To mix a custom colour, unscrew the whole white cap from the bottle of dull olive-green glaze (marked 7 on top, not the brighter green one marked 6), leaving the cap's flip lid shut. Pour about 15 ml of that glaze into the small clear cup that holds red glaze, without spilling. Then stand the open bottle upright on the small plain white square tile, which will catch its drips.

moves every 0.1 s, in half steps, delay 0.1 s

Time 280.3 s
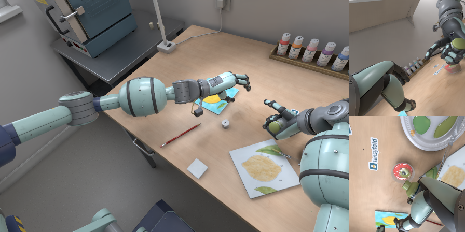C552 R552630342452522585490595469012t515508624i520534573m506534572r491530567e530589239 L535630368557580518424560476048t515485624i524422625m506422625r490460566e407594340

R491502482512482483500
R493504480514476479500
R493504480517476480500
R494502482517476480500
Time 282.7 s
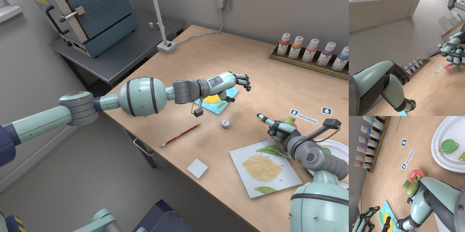C552 R551632338443513581554580526012t515508624i520534573m506534572r491530567e528607215 L535630368557580518424560476048t515485624i524422625m506422625r490460566e407594340

hold
hold
hold
hold
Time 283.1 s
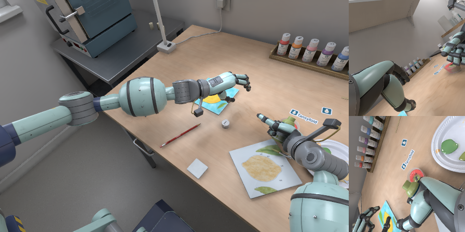C552 R551632338443513581554580526012t515508624i520534573m506534572r491530567e528607215 L535630368557580518424560476048t515485624i524422625m506422625r490460566e407594340

hold
Re512480519
R496496498e525466513
Re530460513
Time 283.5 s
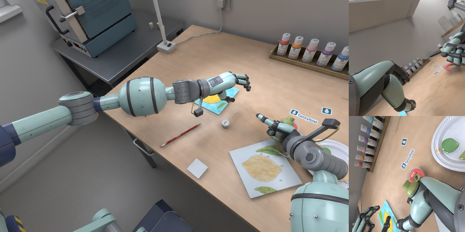C552 R550632338443513581554580526012t515508624i520534573m506534572r491530567e531604214 L535630368557580518424560476048t515485624i524422625m506422625r490460566e407594340

Re525462516
R498496497500498500500e522462519
Re520462520
Re519462521
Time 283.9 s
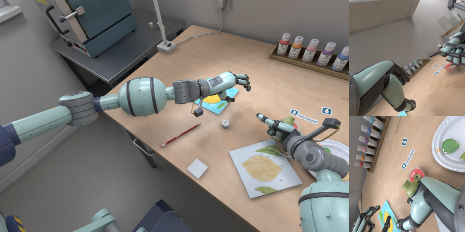C552 R551632338442512581554580526012t515508624i520534573m506534572r491530567e537596212 L535631368557580518424560476048t515485624i524422625m506422625r490460566e407594340

Re514464522
R498494497e511468524
Re509470526
Re508470527
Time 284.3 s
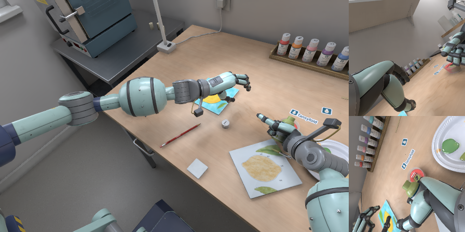C552 R551632338443512581554580526012t515508624i520534573m506534572r491530567e541590212 L535630368557580518424560476048t515485624i524422625m506422625r490460566e407594340

Re505472529
R496494498e503474530
Re501476527
Re499480528
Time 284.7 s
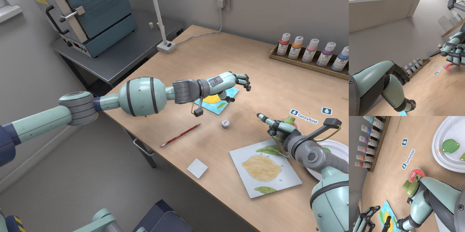C552 R551632338442512581554580526012t515508624i520534573m506534572r491530567e545580214 L535630368557580518424560476048t515485624i524422625m506422625r490460566e407594340

Re497482530
R496496498500500497500e496486531 L495498494
R496492498506500491500e494502522 L476496491500504497500
R497486500515500484500e490522507 L449490486501510494500
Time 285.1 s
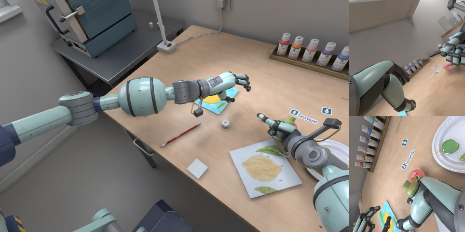C552 R551631338443512581555579528012t515508624i520534573m506534572r491530567e547574216 L534630368558579518424561477048t515485624i524422625m506422625r490460566e405594340

R496482498521500479500 L421488482501514492500
R494478499525500476500 L410482478500518490500
R496478501527500472500 L403486475500520490500
R497480500527502472500 L405486474502520489500
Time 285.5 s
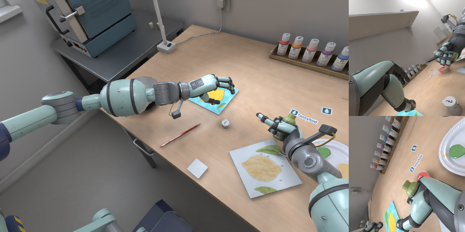C552 R551628338444508582566565539012t515508624i520534573m506534572r491530567e546578213 L519627365564576512426565485048t515485624i524422625m506422625r490460566e391595343

R485480496525504473500 L404492473502520489500
R467478493525504473500 L402494474499520488500
R438476492524504472500e486530498 L407498473499520488500
R422482489518506474500e495508506 L413502475500518490500
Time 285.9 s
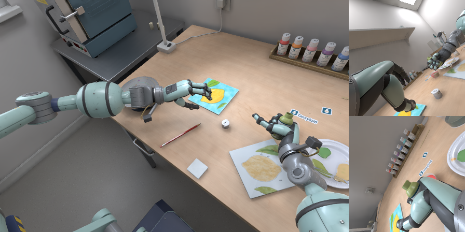C552 R546625338447503585578540548012t515508624i520534573m506534572r491530567e544587207 L497625359572570502430572496048t515485624i524422625m506422625r490460566e366592344

R410482488513506475500e497500512 L419504476500516490500
R400486483513508475500e494508515 L418506474500516490500
R391484479515508474500e489518521 L422506474500516490500
R389486479513508475500 L433508478500514493500
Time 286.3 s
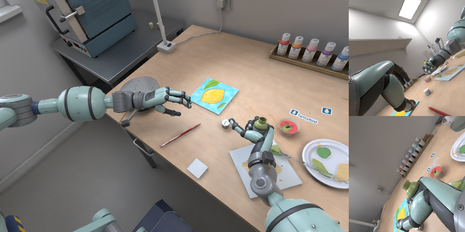C552 R526622335452504588587520546012t515508624i520534573m506534572r491530567e544586208 L481626353576565494436576505048t515485624i524422625m506422625r490460566e352590341

R393490478512508476500 L447506483501512494500
R392500474510508480500 L456506485501510494500
R396504469508508487500 L469504489
R398512465505508494500e467544523 L482500493
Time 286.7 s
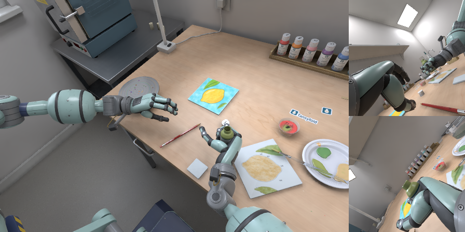C552 R507622331457504590590505542012t515508624i520534573m506534572r491530567e541592210 L472628351578562489439579509048t515485624i524422625m506422625r490460566e346588340

R408516465503508498500e467542523
R425520467502506499500e468540517
R443526475500504500500e471534512
R468530487e477524510
